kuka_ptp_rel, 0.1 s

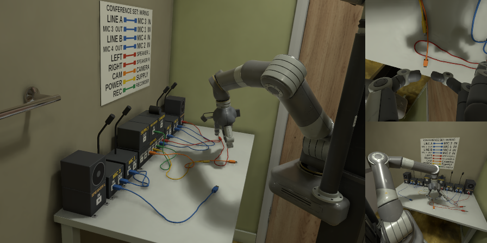R joints -94 49 -94 122 13 89 -11, 411 120 89, -12 -20 -97, 82 -57 2, 21, tips 0 -23 158, 30 122 159, 0 21 160, -30 125 157. Torso joints 563. Camera -430 1059 574, 74 -60 -30, -61 -79 7

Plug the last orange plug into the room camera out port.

PTP_REL {A1 1.18, A2 0.45, A3 0.10, A4 0.28, A5 0.56, A6 0.86, A7 1.47}
GRIP(20.6)
SET_torso({t1 -0.9})
